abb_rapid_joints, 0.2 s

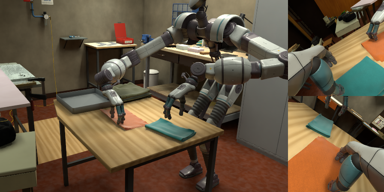R joints 89 19 -69 66 91 -64 -56, 811 56 744, 0 2 -100, 0 100 2, 80, tips 21 8 153, 30 108 154, 6 108 154. L joints 62 76 -51 126 33 -60 65, 635 367 843, 9 1 -100, -99 -10 -9, 80, tips 21 -8 153, 30 -108 155, 5 -108 155. Torso joints 420. Base. Camera 1519 1389 1372, -53 -79 -31, -83 55 3
T_ROB_R: MoveAbsJ [88.7,18.9,-68.6,65.5,91.0,-63.6,-56.2], vmax, fine, tool0;
T_ROB_R: g_MoveTo 79.5;
T_ROB_R: Set_thumb [21.2,7.8,153.1];
T_ROB_R: Set_index [30.2,107.5,154.3];
T_ROB_R: Set_middle [5.7,108.0,154.3];
T_ROB_L: MoveAbsJ [62.3,76.2,-51.3,126.1,32.9,-60.2,64.8], vmax, fine, tool0;
T_ROB_L: g_MoveTo 79.7;
T_ROB_L: Set_thumb [21.3,-8.1,153.2];
T_ROB_L: Set_index [29.7,-108.1,154.7];
T_ROB_L: Set_middle [5.3,-108.2,154.7];
Set_torso [420.2];
Set_base [0.0,0.0,0.0];

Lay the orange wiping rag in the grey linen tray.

T_ROB_R: MoveAbsJ [89.1,19.3,-68.7,66.4,91.1,-63.8,-55.5], vmax, fine, tool0;
T_ROB_R: g_MoveTo 79.7;
T_ROB_R: Set_index [30.2,107.7,154.3];
T_ROB_R: Set_middle [5.8,108.7,154.4];
T_ROB_L: g_MoveTo 80.0;
T_ROB_L: Set_thumb [21.4,-7.9,153.2];
T_ROB_L: Set_index [29.6,-108.4,154.7];
T_ROB_L: Set_middle [5.4,-108.4,154.7];
